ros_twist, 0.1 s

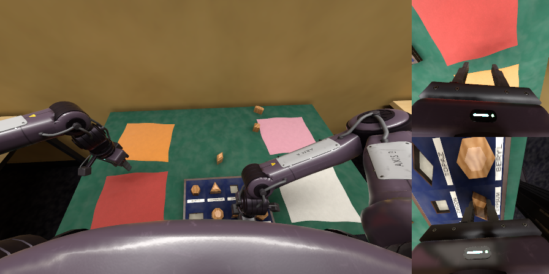R 218 -137 844, 0 0 -100, -100 -5 0, 25. L 380 350 942, 0 0 -100, 30 95 0, 53. Base. Head 0 54. Camera 127 2 1505, 58 0 -82, 0 -100 0

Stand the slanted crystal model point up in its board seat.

right_twist: {linear: {x: 0.000, y: 0.000, z: 0.000}, angular: {x: 0.00, y: 0.00, z: 0.00}}
right_gripper: {position: 0.038}
left_twist: {linear: {x: 0.000, y: 0.000, z: 0.000}, angular: {x: 0.00, y: 0.00, z: 0.00}}
left_gripper: {position: 0.053}
cmd_vel: {linear: {x: 0.000, y: 0.000}, angular: {z: 0.00}}
head: {pan: 0.00, tilt: 0.00}
